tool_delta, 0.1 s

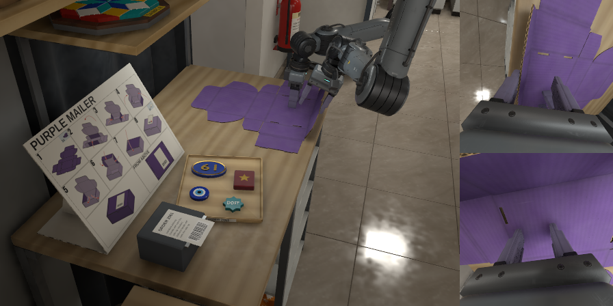R 234 756 1381, -5 100 1, -28 0 -96, 50. L 273 699 1254, -32 94 9, -91 -33 26, 61. Base. Camera 771, 1 58 81, 100 -1 0

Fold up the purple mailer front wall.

R505499512500500499499 L502531516499500499499 B500500500
